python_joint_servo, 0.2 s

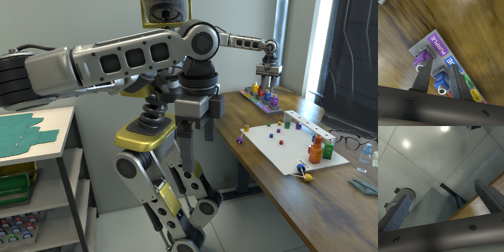R joints 33 101 -15 128 -71 99 -146, 282 -370 287, 0 0 -100, 0 100 0, 110. L joints 112 103 -119 102 -97 84 -102, 293 538 120, 0 1 -100, -98 21 0, 30. Torso joints 387. Base. Camera 451 -810 569, -36 82 -44, 92 38 -3
right.servo_j([0.575, 1.771, -0.257, 2.228, -1.236, 1.719, -2.542])
right.gripper.move(0.110)
left.servo_j([1.959, 1.801, -2.080, 1.772, -1.691, 1.460, -1.778])
left.gripper.move(0.030)
torso.move(0.387)
base.move(0.000, 0.000, 0.000)

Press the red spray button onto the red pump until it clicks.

right.servo_j([0.576, 1.773, -0.261, 2.229, -1.236, 1.717, -2.543])
left.servo_j([1.947, 1.712, -2.149, 1.900, -1.690, 1.390, -1.381])
